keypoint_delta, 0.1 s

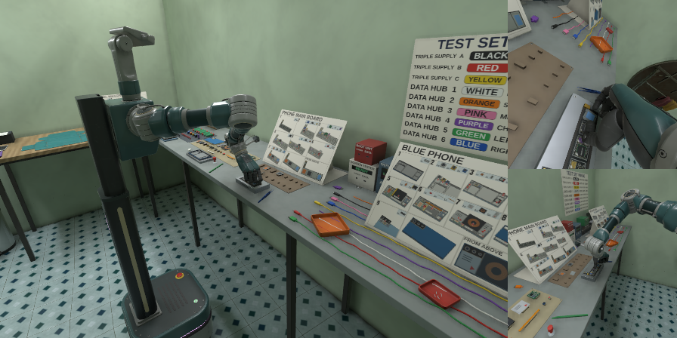R -23 540 1107, 8 100 0, 51 -4 -86, 12, tips 18 27 106, 18 66 108, 6 43 74, -10 41 66, -21 40 59. Base. Camera 565, -2 39 92, 100 5 0

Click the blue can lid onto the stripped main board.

R503495504497500487490501499t500505500i500495500m500500500r500500500l500500500 B500500500
